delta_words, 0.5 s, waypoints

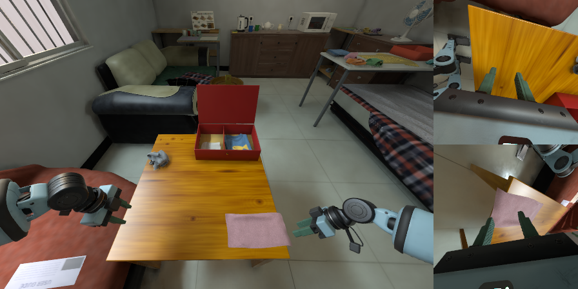R 314 618 162, -56 83 -2, -65 -45 -60, 52. L -331 542 190, 20 98 8, -1 -8 100, 41. Base. Head 0 45. Camera 1234, 0 71 71, 100 0 0

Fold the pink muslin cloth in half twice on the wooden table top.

R right 30 down 15 near 5 tipnear 16 cw 21 tipleft 18 L right 0 B500500500 E501500
